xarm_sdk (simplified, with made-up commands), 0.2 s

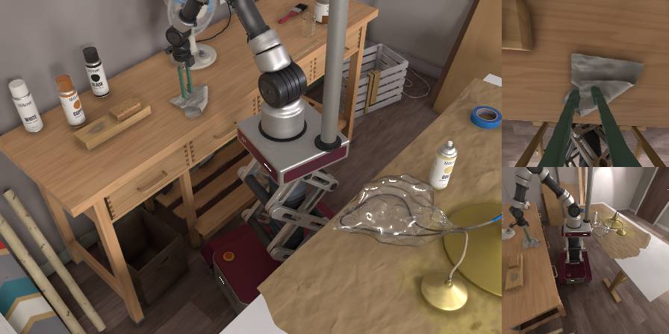R 208 -431 930, -1 0 -100, -84 -54 1, 23. Camera 789 1157 2111, -34 -64 -69, -87 50 -3
arm.set_servo_cartesian([207.7, -431.0, 930.3, 179.7, 0.1, -57.4])
arm.set_gripper_position(203)

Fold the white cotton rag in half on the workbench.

arm.set_servo_cartesian([214.3, -427.3, 920.7, 179.9, 0.2, -55.4])
